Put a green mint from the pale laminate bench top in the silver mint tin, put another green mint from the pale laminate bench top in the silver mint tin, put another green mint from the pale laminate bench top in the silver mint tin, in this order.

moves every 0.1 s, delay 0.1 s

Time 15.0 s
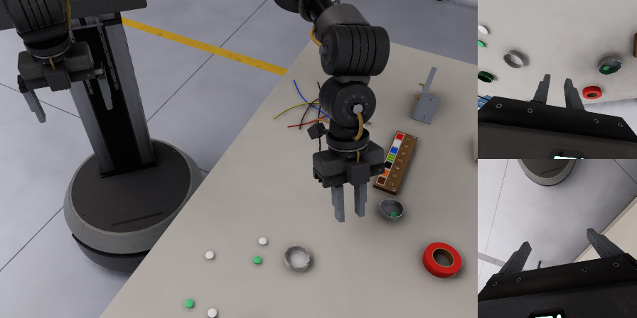C549 R423636396500600500596500528110e364546392 L545664355512591460596500528028e528596444

L449500481
L447501480e480500482
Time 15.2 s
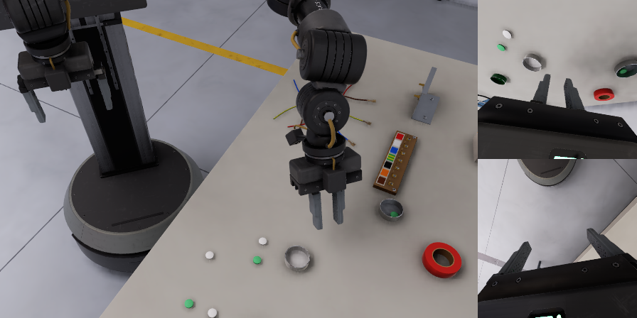C549 R423636397500600500596500528110e364546392 L535664351512591460596500528028e525597441

L447503480
L451505481
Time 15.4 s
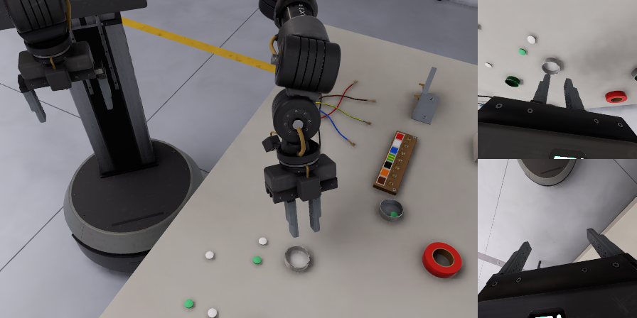C549 R423636397500600500596500528110e364546392 L521664346512591459596500528028e519597435

L456509484
L467512489
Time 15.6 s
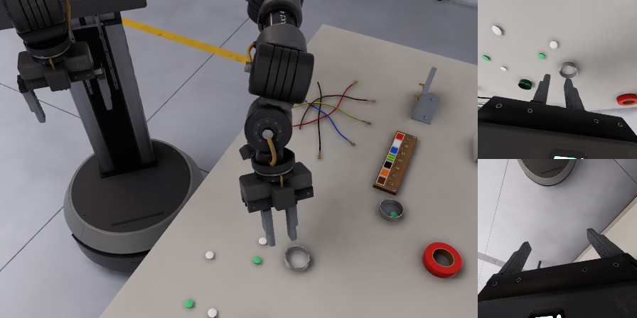C549 R422636396500600500596500528110e364546392 L512666343512591460596500528028e513598431

L480513493
L491511497
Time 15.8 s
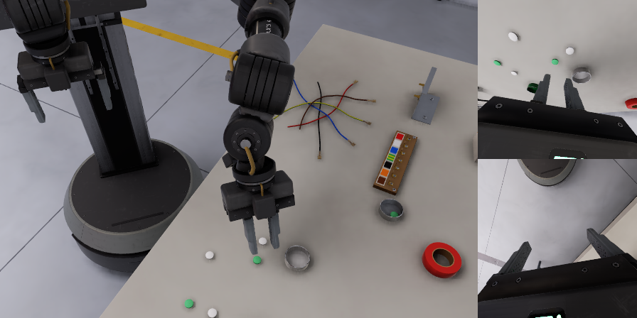C549 R422636396500600500596500528110e364546392 L508668342512591460596500528028e512599430

L497507499
L500503500
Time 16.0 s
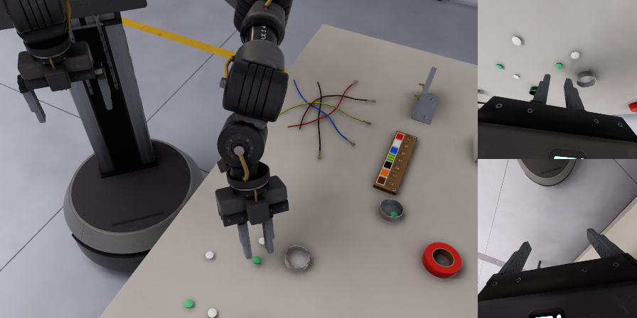C549 R423636397500600500596500528110e364546392 L506670341512591460596500528028e510600429

L500501500
hold
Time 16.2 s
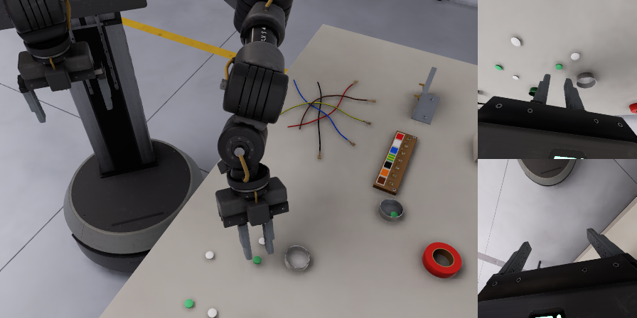C549 R423636397500600500596500528110e364546392 L506670341512591460596500528028e510601429

hold
L500509500
L499518500
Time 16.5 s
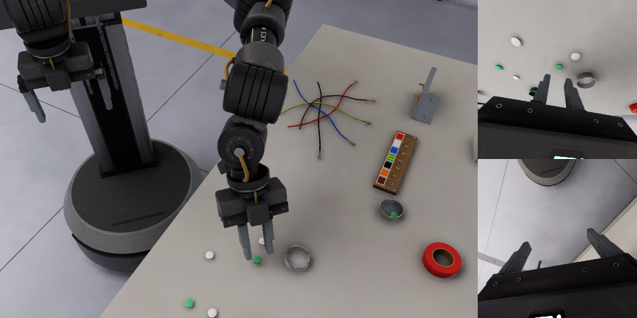C549 R423636397500600500596500528110e364546392 L506671341512591460596500528028e510601429

L499521500
L500514499
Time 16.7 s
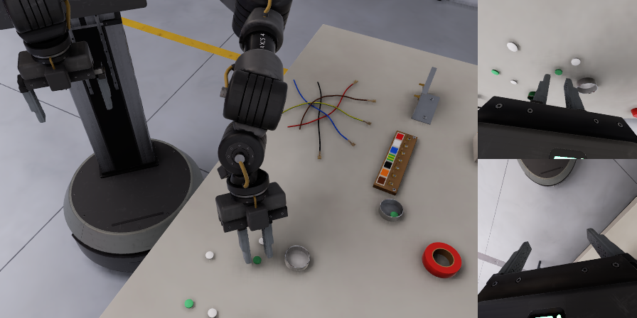C549 R423636397500600500596500528110e364546392 L506675341512591460596500528028e509603429

L500508500
hold
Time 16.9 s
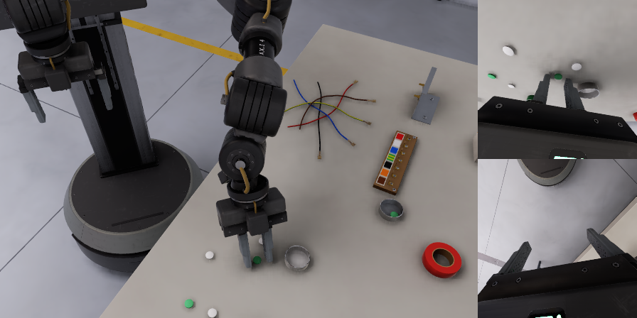C549 R423636396500600500596500528110e364546392 L506678341512591460596500528028e508605429

hold
L499499500500500500484
hold
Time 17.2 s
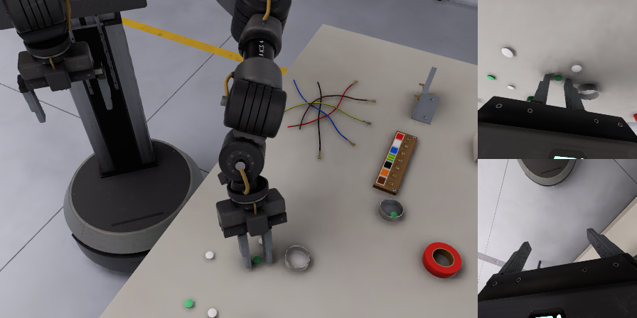C549 R423636397500600500596500528110e364546392 L506678341512591460596500528028e508605429

hold
hold
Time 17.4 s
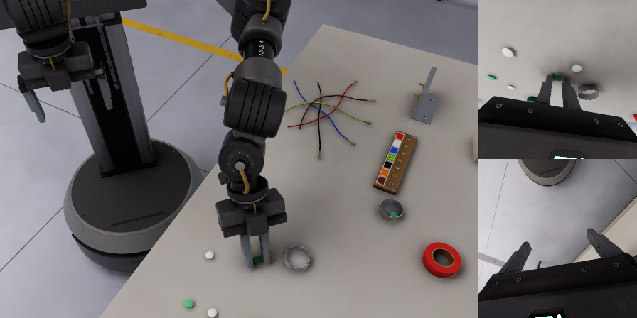C549 R423636397500600500596500528110e364546392 L506678341512591460596500528015e508605429

L500499500500500500496
hold
L500500500
hold
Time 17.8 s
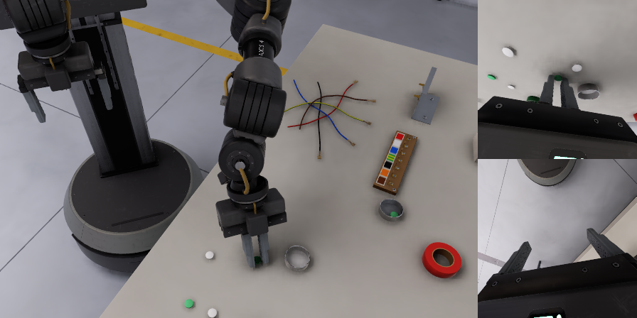C549 R423636397500600500596500528110e364546392 L506678341512591460596500528014e508605429

hold
L503487501
L508475503
